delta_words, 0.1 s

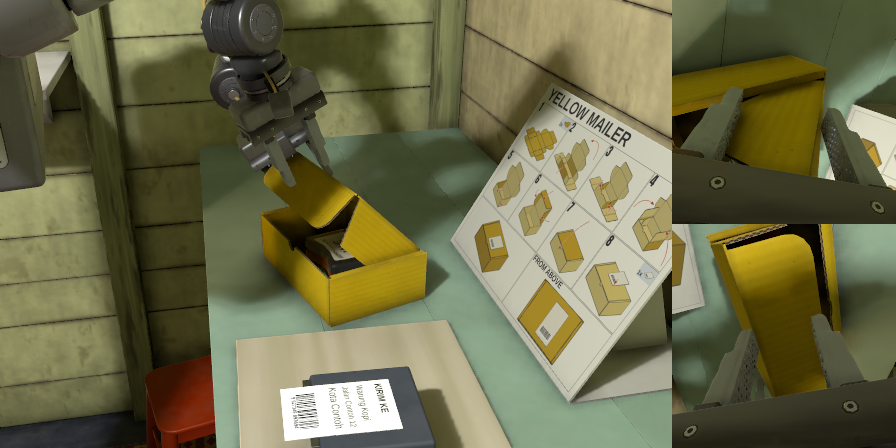R -47 361 912, 32 93 17, -82 36 -44, 44. L -53 451 1075, 44 87 23, 86 -48 16, 64. Base. Camera 571, -1 44 90, 100 1 0

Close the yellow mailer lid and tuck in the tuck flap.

R right 13 down 5 away 7 tipnear 1 cw 1 tipleft 3 L down 1 tipaway 0 close 1 B500500500
